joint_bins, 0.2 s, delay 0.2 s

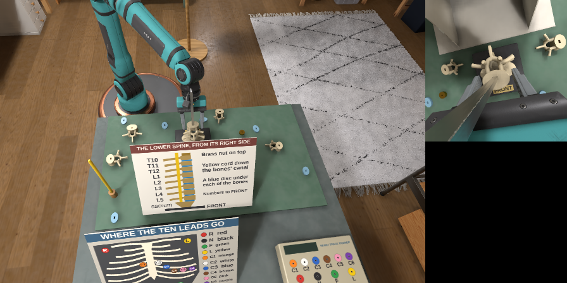R joints -82 -2 108 -18 56 -133, 210 622 143, 30 28 -91, 68 -74 0, 62. Base. Camera 672 1024 989, -45 -29 -84, -60 80 4

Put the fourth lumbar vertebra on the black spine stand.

127 126 128 128 129 129 147 128 128 128
